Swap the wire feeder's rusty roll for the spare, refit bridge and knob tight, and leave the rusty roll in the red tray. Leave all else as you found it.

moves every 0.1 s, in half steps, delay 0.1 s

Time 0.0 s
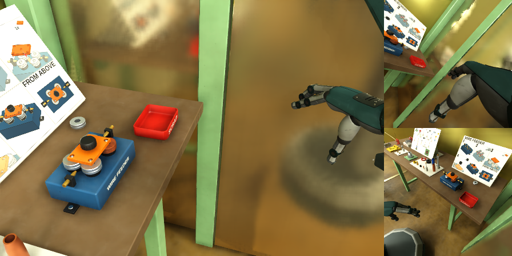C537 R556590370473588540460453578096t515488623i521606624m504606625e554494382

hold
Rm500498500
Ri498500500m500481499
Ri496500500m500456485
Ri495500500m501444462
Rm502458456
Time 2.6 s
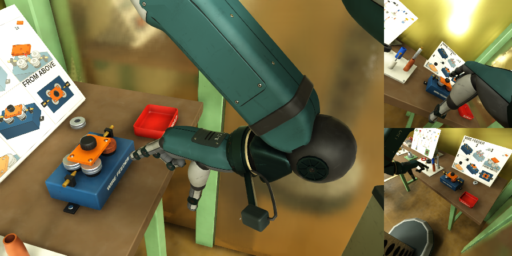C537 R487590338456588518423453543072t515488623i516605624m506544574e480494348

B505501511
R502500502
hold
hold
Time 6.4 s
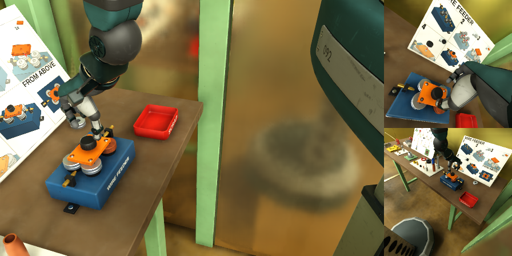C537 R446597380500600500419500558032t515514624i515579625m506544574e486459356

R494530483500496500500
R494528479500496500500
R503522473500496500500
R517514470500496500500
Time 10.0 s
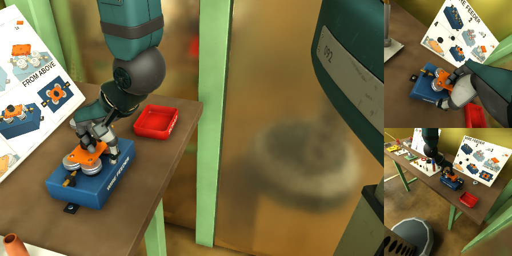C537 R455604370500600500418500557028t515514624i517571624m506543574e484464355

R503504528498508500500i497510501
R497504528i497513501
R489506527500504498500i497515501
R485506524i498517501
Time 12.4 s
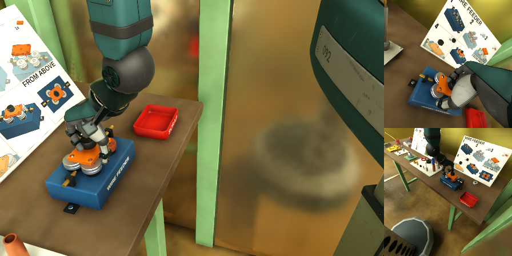C537 R451604370500600500417500555031t515514624i516577625m506543574e483464354

R523500506500504500500i499496500
R521500512500506500500i498499500
R518502516500506500500i498502500
R512502521500506500500i497505500
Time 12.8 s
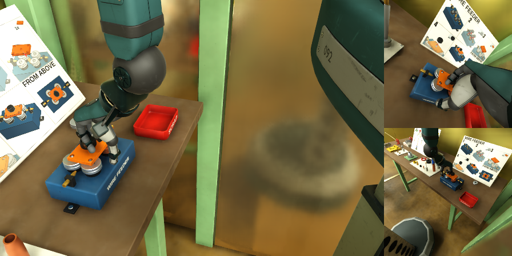C537 R455604370500600500418500557028t515514624i517571625m506543574e484464355

R509504525500506498500i497508501
R503504528500506498500i497511501
R495504527498506500500i498513501
R489504525i498515501
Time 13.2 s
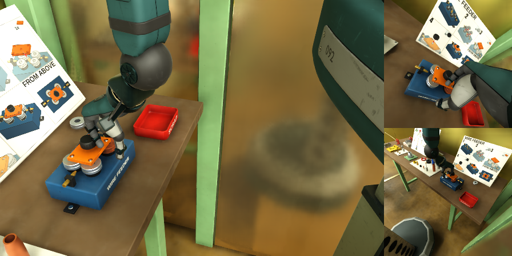C537 R457604374500600500420500560027t515514624i515570625m506543574e486464357

R483504524500502498500i499516500
R478504519i499517500
R475502511500498500500i501513500
R480500500i501504500
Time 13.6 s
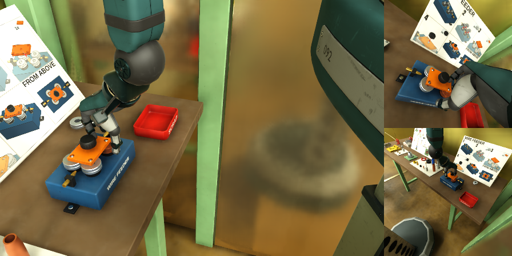C537 R453605378500600500420500561036t515514624i513587625m506543574e486464358

R482498498500496500500i501495500
R483500494i501492500
R483500490500496500500i501493500
R486500483500494500500
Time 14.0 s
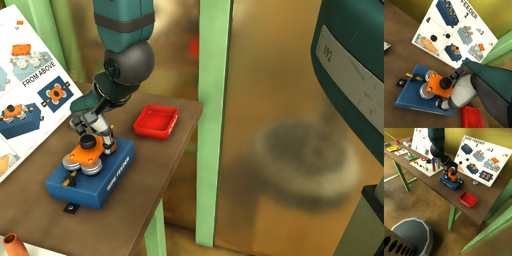C537 R450604378500600500419500559034t515514624i514583625m506543574e485464357

R492498479500494500500i501495500
R500498480500496500500
R504500479500496500500
R508500479i501494500
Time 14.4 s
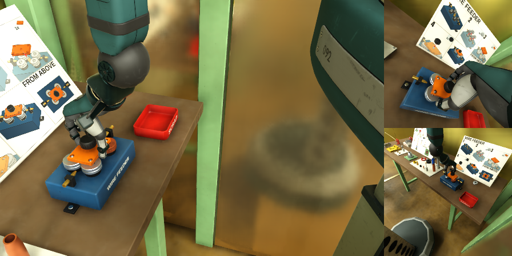C537 R449604374500600500417500556034t515514624i515583625m506543574e483464355

R514500480i500493500
R518502484i500492500
R521502490i500491500
R526500497
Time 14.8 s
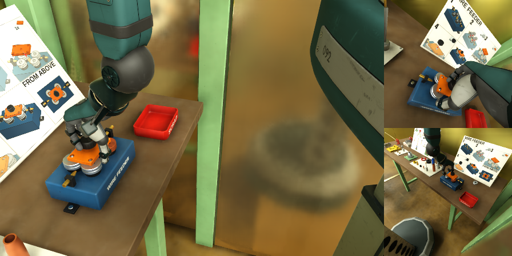C537 R451604370500600500416500555033t515514624i516581626m506543574e483464354

R525500505500504500500
R521500512498506500500i498497499
R520500516498508500500i497501500
R515502523i497504500
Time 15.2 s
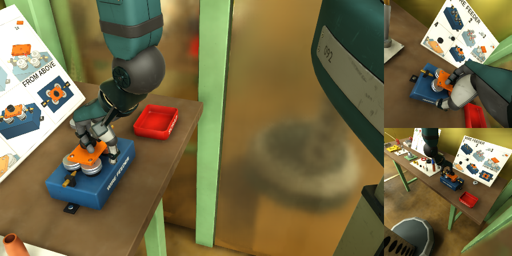C537 R455604370500600500418500557027t515514624i517570625m506543574e484463355

R509504527500506500500i497507500
R503504528500506500500i497510500
R495502529i497513501
R489502527500504498500i497516501
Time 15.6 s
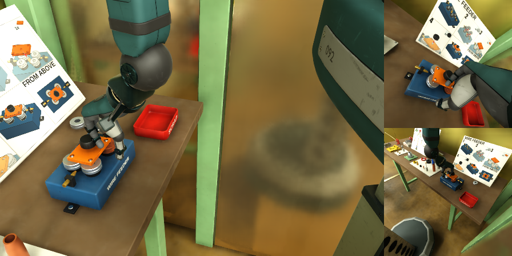C537 R457604374500600500420499559026t515514624i515568624m506543574e485464357

R483502524i498518501
R478504519i499519500
R477504511i500512499
R479500506500498500500i501501500
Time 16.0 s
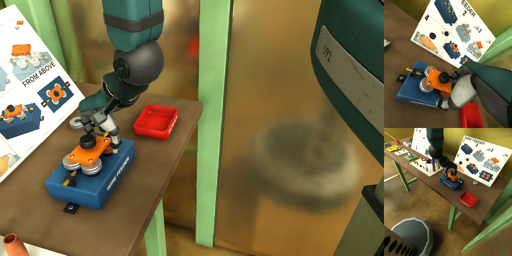C537 R453605378500600500420500560036t515514624i513587625m506543574e486464358

R475498507i502494500
R468498506500496500500i502492501
R462498502500496500500i501494500
R476498499
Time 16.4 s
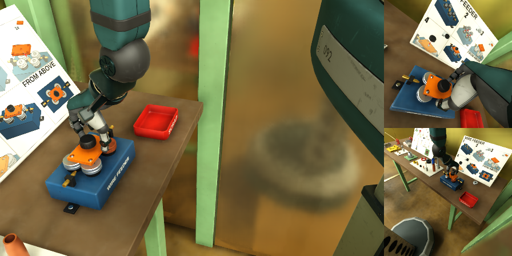C537 R448604379500600500419500559033t515514624i515581625m506543574e485465357

hold
R498500500
hold
R500500500t500505500i500494500
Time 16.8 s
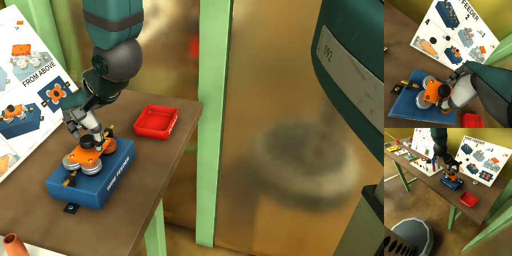C537 R445604379500600500419500558032t515514624i515580625m506543574e484465357

Rt500511500i500488500
Ri500488500
Rt500510500i500490500
Rt500501500i500499500
